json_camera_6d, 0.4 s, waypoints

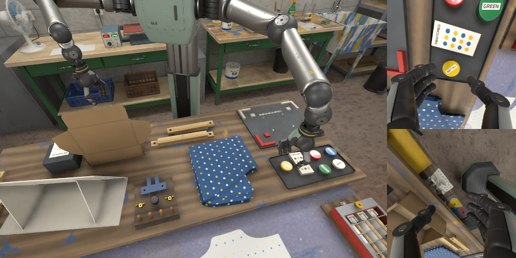R -491 -163 977, 18 73 66, 26 -68 68, 62, tips 0 -41 145, 23 39 147, 0 39 147, -23 39 147. L 407 117 774, 1 71 70, 33 66 -68, 61, tips 0 40 145, 23 -39 146, 0 -39 146, -23 -39 146. Base. Camera 717, -1 -71 -71
{"right": {"position": [-0.491, -0.163, 0.977], "rotation": [-0.949, -0.048, 0.313, 0.259, -0.685, 0.681], "gripper": 0.062, "thumb": [0.000, -0.041, 0.145], "index": [0.023, 0.039, 0.147], "middle": [0.000, 0.039, 0.147], "ring": [-0.023, 0.039, 0.147]}, "left": {"position": [0.407, 0.117, 0.774], "rotation": [0.944, -0.237, 0.231, 0.331, 0.659, -0.675], "gripper": 0.061, "thumb": [0.000, 0.040, 0.145], "index": [0.023, -0.039, 0.146], "middle": [0.000, -0.039, 0.146], "ring": [-0.023, -0.039, 0.146]}, "base": [0.000, 0.000, 0.000]}

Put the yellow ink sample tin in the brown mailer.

{"right": {"position": [-0.491, -0.163, 0.977], "rotation": [-0.949, -0.048, 0.312, 0.259, -0.685, 0.681], "gripper": 0.062, "thumb": [0.000, -0.041, 0.145], "index": [0.023, 0.039, 0.147], "middle": [0.000, 0.039, 0.147], "ring": [-0.023, 0.039, 0.147]}, "left": {"position": [0.406, 0.160, 0.816], "rotation": [0.943, -0.237, 0.232, 0.331, 0.658, -0.676], "gripper": 0.062, "thumb": [0.000, 0.041, 0.145], "index": [0.023, -0.039, 0.146], "middle": [0.000, -0.039, 0.146], "ring": [-0.023, -0.039, 0.146]}, "base": [0.000, 0.000, 0.000]}
